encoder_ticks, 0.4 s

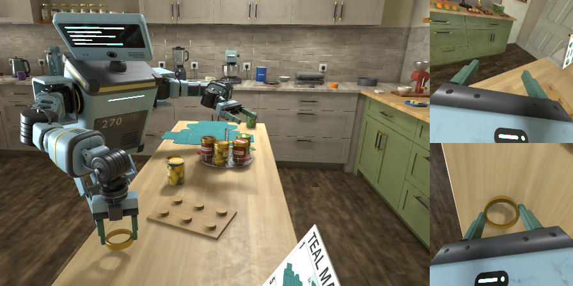R joints 115 33 -100 50 96 -80 -132, 659 -350 48, 1 0 -100, 52 85 0, 71. L joints 109 65 -84 130 15 -67 -99, 590 278 251, 96 2 -27, 2 -100 0, 94. Torso joints 406. Base. Camera 1318 -682 553, -65 69 -32, 73 69 1
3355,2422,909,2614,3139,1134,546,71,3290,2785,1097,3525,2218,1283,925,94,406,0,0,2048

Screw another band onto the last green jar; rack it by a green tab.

3449,2428,913,2624,3164,1044,548,58,3292,2785,1098,3525,2220,1282,924,94,405,0,0,2048
